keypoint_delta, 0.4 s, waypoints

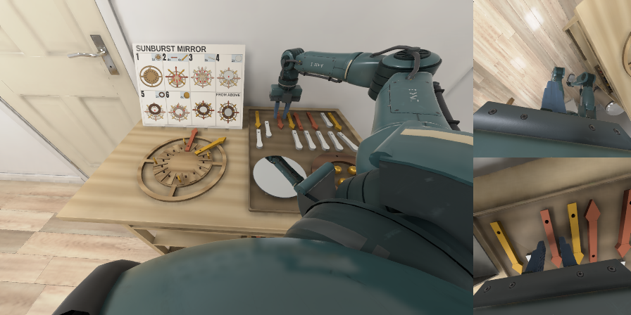R 186 357 601, 0 100 0, 100 0 -4, 28. L -377 214 8, 2 100 0, 81 -1 58, 0. Base. Head -37 46. Camera 1189, 0 72 70, 100 0 0

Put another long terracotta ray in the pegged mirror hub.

R501511501526500497471500499 L500500500504500503496500497 B500500500
